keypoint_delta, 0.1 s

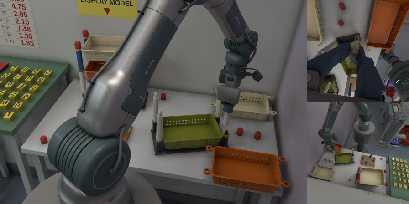R 261 663 881, 0 100 0, -37 0 -93, 19. Base. Camera 849, 1 59 81, 100 -1 0

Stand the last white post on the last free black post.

R498500501497501491504501508
